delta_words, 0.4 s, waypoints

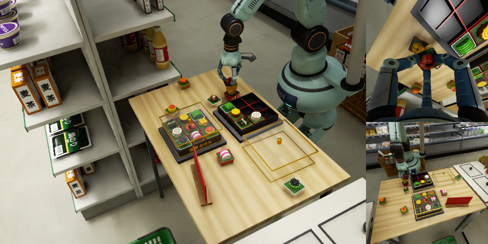R 132 804 1139, -2 100 0, -76 -1 -65, 32, tips 0 -24 146, 21 12 146, -21 12 146. Base. Camera 927, -6 67 74, 100 10 0

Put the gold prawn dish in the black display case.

R right 20 up 6 near 46 ccw 36 close 14t500507497i491495497m509494496 B500499500
